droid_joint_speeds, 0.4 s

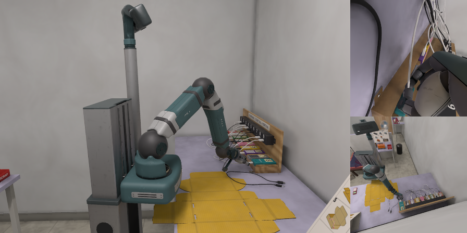R joints -49 49 112 -47 -71, 491 461 43, 86 12 -50, -14 99 -1, 0, tips 18 37 103, 20 49 103, 6 44 66. Torso joints 590. Base. Camera 262 -845 580, -14 97 -20, 99 13 -3

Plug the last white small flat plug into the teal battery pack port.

[-0.01, -0.01, 0.03, -0.01, 0.00, 1.00, -0.002, -0.022, 0.015, -0.006, 0.030, 0.019, 0.000, 0.000, 0.001, 0.000, 0.001, 0.000, -0.005]
